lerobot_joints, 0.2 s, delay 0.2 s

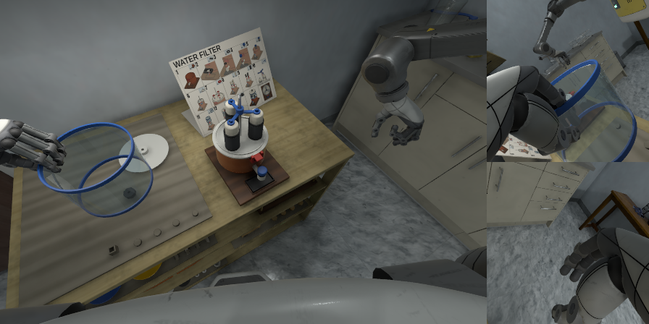R joints 90 78 -109 99 -94 96 -24, 490 -464 205, 0 0 -100, -51 -86 0, 42, tips 14 22 134, 26 79 135, 7 80 135, -11 44 71. L joints -6 100 2 113 160 -65 -85, 410 375 294, 1 -41 -91, -4 91 -41, 0, tips 17 -41 134, 25 -57 135, 6 -57 135, -11 -64 131. Torso joints 780. Base. Head -6 56. Camera 126 -7 667, 56 -6 -83, -10 -100 0
{"right_j1.pos": 90.3, "right_j2.pos": 78.3, "right_j3.pos": -108.5, "right_j4.pos": 98.9, "right_j5.pos": -93.7, "right_j6.pos": 95.7, "right_j7.pos": -24.1, "right_grip.pos": 40, "right_thumb_x.pos": 13.8, "right_thumb_y.pos": 21.5, "right_thumb_z.pos": 134.0, "right_index_x.pos": 25.9, "right_index_y.pos": 79.4, "right_index_z.pos": 135.4, "right_middle_x.pos": 6.6, "right_middle_y.pos": 79.6, "right_middle_z.pos": 135.2, "right_ring_x.pos": -10.9, "right_ring_y.pos": 43.6, "right_ring_z.pos": 71.2, "left_j1.pos": -5.9, "left_j2.pos": 99.9, "left_j3.pos": 1.7, "left_j4.pos": 113.0, "left_j5.pos": 159.5, "left_j6.pos": -65.5, "left_j7.pos": -84.9, "left_grip.pos": 0, "left_thumb_x.pos": 17.1, "left_thumb_y.pos": -41.3, "left_thumb_z.pos": 133.5, "left_index_x.pos": 25.0, "left_index_y.pos": -57.0, "left_index_z.pos": 134.5, "left_middle_x.pos": 6.4, "left_middle_y.pos": -56.9, "left_middle_z.pos": 134.8, "left_ring_x.pos": -11.3, "left_ring_y.pos": -64.4, "left_ring_z.pos": 130.6, "t1.pos": 780.4, "forward.pos": 0.0, "left.pos": 0.0, "turn_left.pos": 0.0, "pan.pos": -5.7, "tilt.pos": 55.5}

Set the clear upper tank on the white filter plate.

{"right_j1.pos": 90.3, "right_j2.pos": 78.3, "right_j3.pos": -108.6, "right_j4.pos": 98.9, "right_j5.pos": -93.8, "right_j6.pos": 95.6, "right_j7.pos": -24.2, "right_grip.pos": 41, "right_thumb_x.pos": 14.3, "right_thumb_y.pos": 21.3, "right_thumb_z.pos": 134.0, "right_index_x.pos": 25.9, "right_index_y.pos": 79.5, "right_index_z.pos": 135.4, "right_middle_x.pos": 6.3, "right_middle_y.pos": 79.9, "right_middle_z.pos": 135.1, "right_ring_x.pos": -10.9, "right_ring_y.pos": 43.6, "right_ring_z.pos": 71.3, "left_j1.pos": 8.1, "left_j2.pos": 90.2, "left_j3.pos": 2.6, "left_j4.pos": 122.6, "left_j5.pos": 146.6, "left_j6.pos": -58.0, "left_j7.pos": -59.5, "left_grip.pos": 0, "left_thumb_x.pos": 17.1, "left_thumb_y.pos": -61.3, "left_thumb_z.pos": 125.5, "left_index_x.pos": 22.5, "left_index_y.pos": -48.4, "left_index_z.pos": 131.5, "left_middle_x.pos": 5.9, "left_middle_y.pos": -50.0, "left_middle_z.pos": 131.0, "left_ring_x.pos": -11.3, "left_ring_y.pos": -63.5, "left_ring_z.pos": 130.3, "t1.pos": 781.0, "forward.pos": 0.1, "left.pos": -0.1, "turn_left.pos": 0.0, "pan.pos": -5.7, "tilt.pos": 55.4}
